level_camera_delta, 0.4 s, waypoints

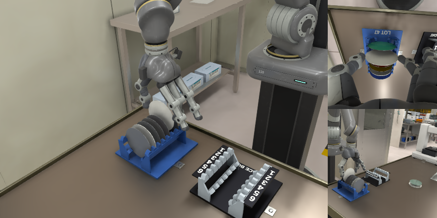R -34 467 731, 0 100 0, 75 0 -66, 92, tips 0 -60 176, 30 111 168, 0 55 178, -30 111 168. Camera 605, -3 54 84, 100 6 0

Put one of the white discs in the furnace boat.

R502472498500500500485t500504500i500500500m500496500r500500500
